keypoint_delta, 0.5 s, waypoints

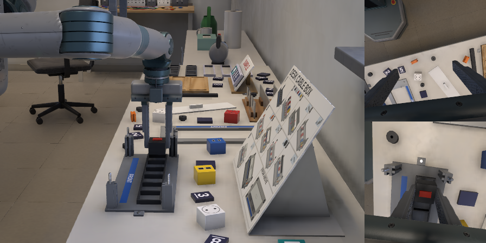R -64 476 1424, 0 100 1, 100 0 -3, 44. L -212 205 1912, 0 100 0, 13 0 99, 128. Base. Camera 533, 0 28 96, 100 0 0

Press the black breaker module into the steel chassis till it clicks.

R500502499510500500490500501 L500500500500501501500501501 B500500500
